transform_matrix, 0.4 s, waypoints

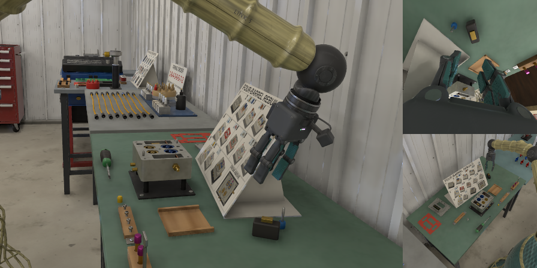R 802 -563 148, -23 31 -92, -90 -42 9, 48. Base. Camera 446 -1247 413, 29 92 -26, 96 -28 6
matrix: 0.361 -0.904 -0.228 0.802 -0.855 -0.419 0.305 -0.563 -0.371 0.085 -0.925 0.148; gripper: 0.048
base: 0.000 0.000 0.000

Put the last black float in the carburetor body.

matrix: -0.281 -0.956 0.088 0.804 -0.884 0.293 0.363 -0.563 -0.373 0.024 -0.927 0.110
